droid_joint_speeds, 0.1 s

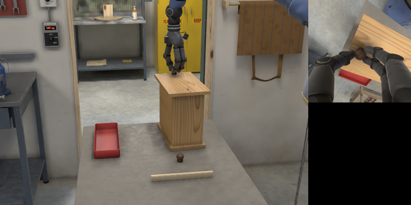R joints 129 46 -130 110 -70 21 22, 722 -331 306, 0 2 -100, -61 80 2, 19, tips 0 -22 176, 15 20 178, -15 19 178. Torso joints 793. Base. Camera 668 1509 797, 8 -94 -34, -100 -8 -1

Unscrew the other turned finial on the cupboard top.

[0.06, -0.04, -0.08, 0.01, 0.08, 0.02, -1.75, 0.97, 0.000, 0.000, 0.000, 0.000, 0.000, 0.000, 0.000, 0.000, 0.000, -0.004, 0.000, 0.000, 0.00]
